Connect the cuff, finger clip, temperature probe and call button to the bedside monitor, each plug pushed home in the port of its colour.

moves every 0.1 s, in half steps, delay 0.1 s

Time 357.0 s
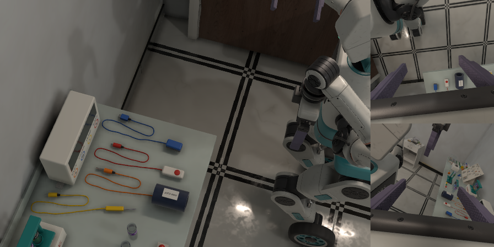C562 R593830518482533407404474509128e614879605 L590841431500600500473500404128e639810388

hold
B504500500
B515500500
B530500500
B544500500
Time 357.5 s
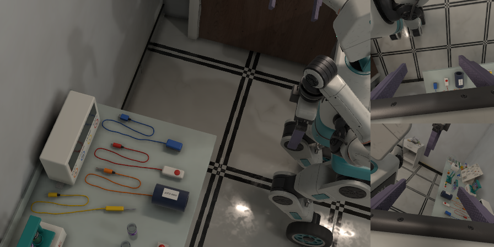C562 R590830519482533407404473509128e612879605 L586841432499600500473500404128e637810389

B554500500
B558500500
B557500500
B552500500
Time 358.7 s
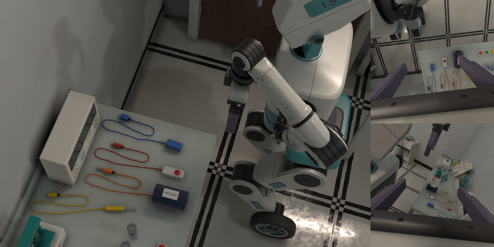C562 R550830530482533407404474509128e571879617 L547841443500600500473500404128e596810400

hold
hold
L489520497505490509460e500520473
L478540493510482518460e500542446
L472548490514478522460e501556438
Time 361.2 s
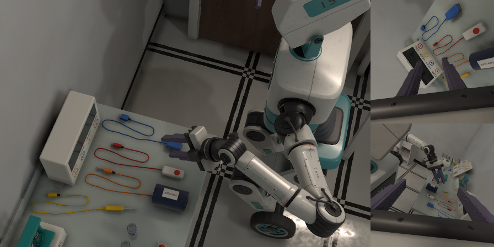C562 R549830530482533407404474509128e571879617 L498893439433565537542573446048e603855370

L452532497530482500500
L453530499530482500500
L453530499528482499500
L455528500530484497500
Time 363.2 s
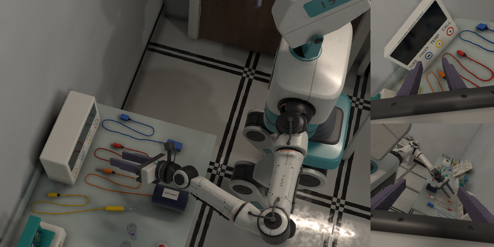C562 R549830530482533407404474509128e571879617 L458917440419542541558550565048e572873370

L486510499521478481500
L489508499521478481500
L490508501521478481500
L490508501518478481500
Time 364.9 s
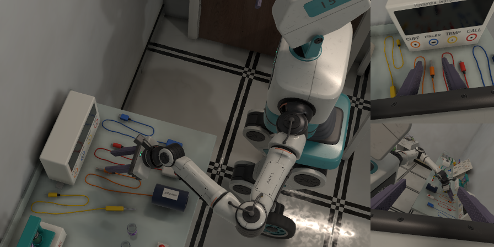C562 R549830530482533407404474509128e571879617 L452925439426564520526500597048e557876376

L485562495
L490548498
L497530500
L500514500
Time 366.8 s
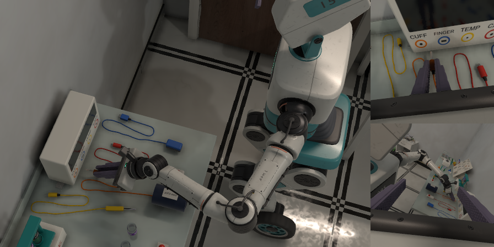C562 R549830530482533407404474509128e571879617 L439933433427564521527500596013e551878379

L476492482
hold
hold
L500500500
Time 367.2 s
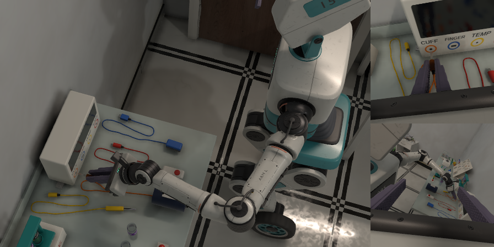C562 R549830530482533407404474509128e571879617 L435931430427564522528500596013e550877380

hold
L496500501
L491500502500500503500
L487500504
L486500505
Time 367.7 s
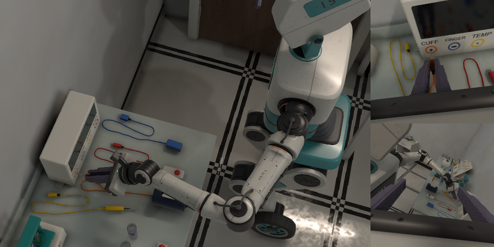C562 R549830530482533407404474509128e571879617 L434931430426564522528500596013e550877380

L481500506
L476500506
L474498507
L471496507
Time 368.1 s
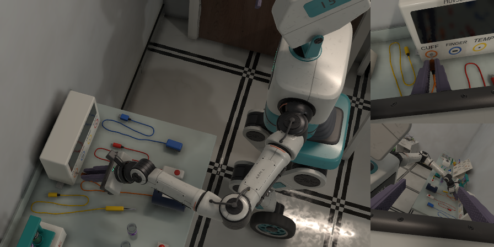C562 R549830530482533407404474509128e571879617 L430931431426564522528500596013e547878382

L468496510
L463494509
L463494509
hold
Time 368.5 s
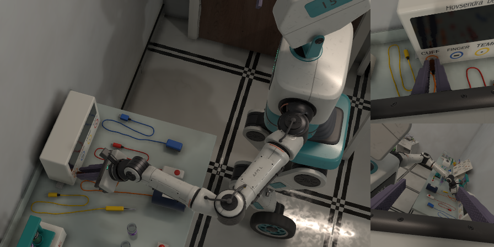C562 R550830530482533407404474509128e571879617 L427931432427565521528500596013e543879386

L484494503
L493494501
L500496500
L501498499
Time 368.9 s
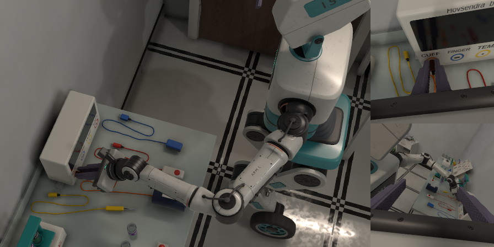C562 R549830530482533407404474509128e571879617 L426931432427565521528500596013e542879386

L503500500
hold
hold
L503500500500500500535
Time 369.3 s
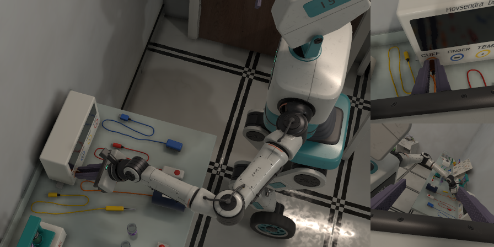C562 R549830530482533407404474509128e571879617 L426931432426564521528500596013e543879385

hold
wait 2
L503500497
hold
L506488500
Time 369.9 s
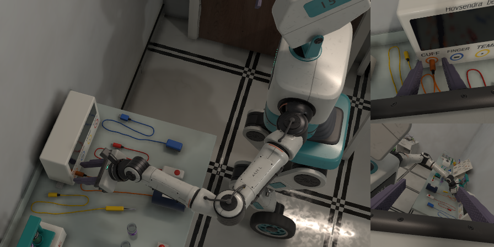C562 R549830530482533407404474509128e571879617 L426931432426563521528500596048e543879385

L515462502
L531448520
L551458548
L565478573
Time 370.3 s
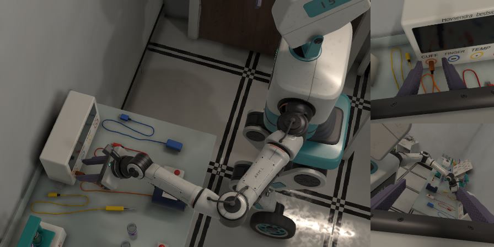C562 R549830530482533407404474509128e571879617 L430925434426563521528501596048e546877383

L569494583
L569506583501500499500e494494503
L566516583e488500511
L557518570e484508515
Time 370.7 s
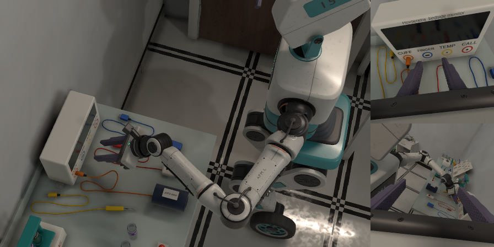C562 R549830530482533407404474509128e571879617 L445922450426563521528500596048e547876382

L544518552e484508515
L525512531500500500500
L509504513
hold
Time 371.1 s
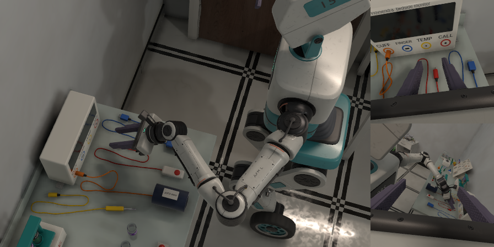C562 R549830530482533407404474509128e571879617 L454925462425563521527500596048e544878384

L500500500
hold
L500512500500500500476
L500532500
L500548500500500497500
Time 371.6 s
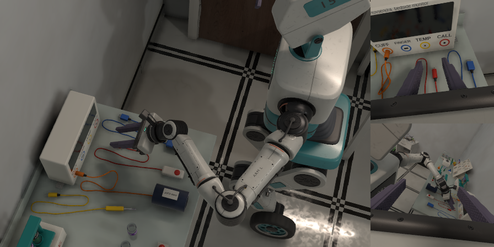C562 R549830530482533407404474509128e571879617 L455926463426563521527500596048e544878384

L501552499
L501546499
L500534500
L500522500
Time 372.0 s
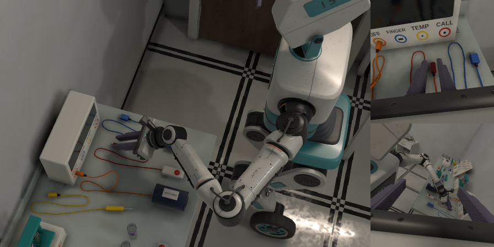C562 R549830530482533407404474509128e571879617 L455937462426564521527500596024e544881385

hold
hold
hold
L500500500500500500476
hold
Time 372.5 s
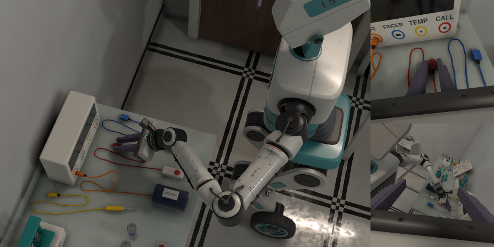C562 R549830530482533407404474509128e571879617 L455939462426564521527500596024e543882385

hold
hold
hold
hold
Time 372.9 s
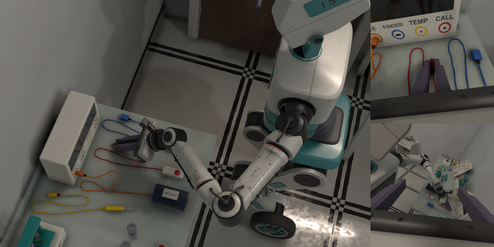C562 R549830530482533407404474509128e571879617 L455939462426564521527500596013e543882385

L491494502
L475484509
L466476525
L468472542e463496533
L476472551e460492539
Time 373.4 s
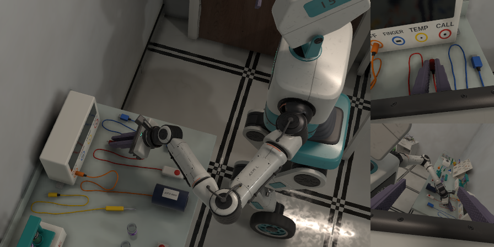C562 R549830530482533407404474509128e571879617 L451937464426564521527500596013e540882388

L484476552
L486486542500502500500
L482492527
L482498513
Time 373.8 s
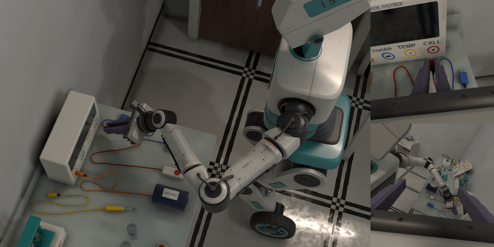C562 R549830530482533407404474509128e571879617 L446932475427565521528500596013e533881396

hold
hold
hold
hold
